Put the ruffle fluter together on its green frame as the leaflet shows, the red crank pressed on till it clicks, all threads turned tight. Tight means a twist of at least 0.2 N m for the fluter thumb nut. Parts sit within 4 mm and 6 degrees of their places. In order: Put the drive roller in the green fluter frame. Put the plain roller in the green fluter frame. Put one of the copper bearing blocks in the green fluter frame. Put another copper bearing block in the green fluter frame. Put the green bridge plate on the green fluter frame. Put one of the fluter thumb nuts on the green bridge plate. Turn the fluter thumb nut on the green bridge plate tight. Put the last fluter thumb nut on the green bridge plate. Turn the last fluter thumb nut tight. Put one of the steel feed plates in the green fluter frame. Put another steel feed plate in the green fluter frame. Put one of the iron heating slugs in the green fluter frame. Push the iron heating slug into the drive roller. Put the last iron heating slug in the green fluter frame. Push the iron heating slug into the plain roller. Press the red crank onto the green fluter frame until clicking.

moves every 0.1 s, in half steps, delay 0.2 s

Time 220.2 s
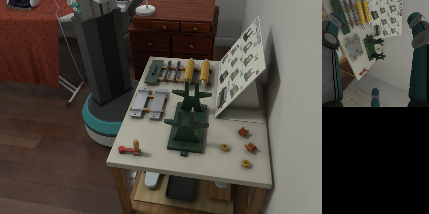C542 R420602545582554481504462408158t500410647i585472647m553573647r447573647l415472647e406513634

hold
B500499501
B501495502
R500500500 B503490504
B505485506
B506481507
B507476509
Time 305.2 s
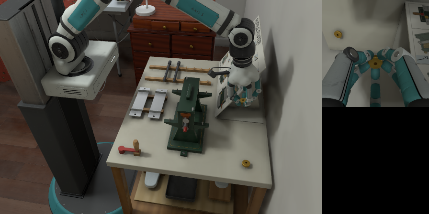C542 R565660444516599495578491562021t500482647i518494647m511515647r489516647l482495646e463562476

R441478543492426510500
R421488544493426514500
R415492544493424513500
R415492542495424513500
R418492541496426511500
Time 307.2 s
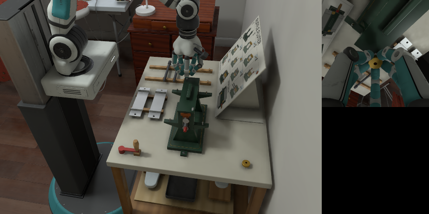C542 R517654476500600500408500540021t500482647i518494647m511515647r489515647l482494646e429543490

R495508496
R494508498
R496506499i487502493l511505494
R498506499
R499506497
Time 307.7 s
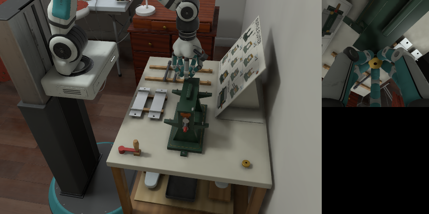C542 R517656476499600500408499540021t500482647i518494647m511515647r489515647l482494646e430543489

R497506497
R496504499
R498502499
hold
hold
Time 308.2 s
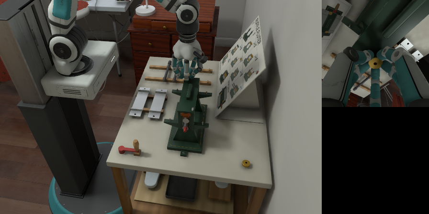C542 R517658476500600500408500540021t500482647i518494647m511515647r489516647l482495646e431543489

hold
hold
R496498499
R495498496
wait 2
R497498497500544500500t500514492i483505491m489485489r512485489l516505491
R497498497500588500500t500515492i482505490m488484489r512484488l517505490
R497498497500602500500
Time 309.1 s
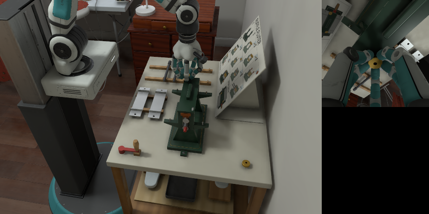C542 R517658476500600500410500544021t500482647i517494647m511515647r489516647l482495647e430543489

R496498499500602500500l517505490
R497498497500602500500
R497498497500602500500
R497498497500602500500
R497498497500602500500
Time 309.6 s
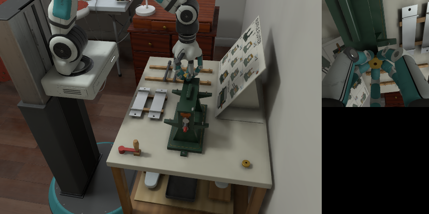C542 R517658476500600500496500600021t500482647i517494647m511515647r489516647l482494646e430543489

R497498497500604500500
R497498497500604500500
R497498497500602500500
R497498497500602500500
R497498497500602500500
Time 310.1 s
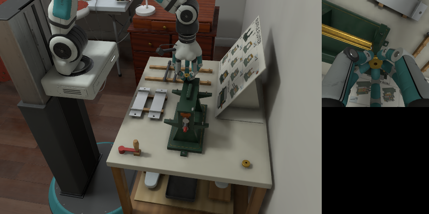C542 R517658476500600500575500566021t500482647i517494647m511515647r489516647l483495646e430543489

R497498497500602500500
R497498497500602500500
R497498497500602500500
R497498497500602500500
R497498497500602500500i482505489m486484488r511483489l516505491
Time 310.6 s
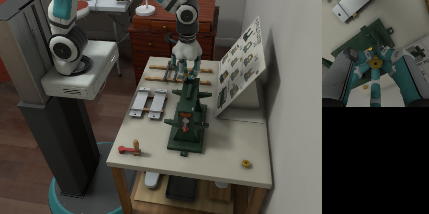C542 R517659476500600500597500474021t500482647i518494647m511515647r489515646l483495646e431543489

R497498497500602500500
R497498497500602500500
R497498497500602500500
R497498497500604500500
R497498497500604500500
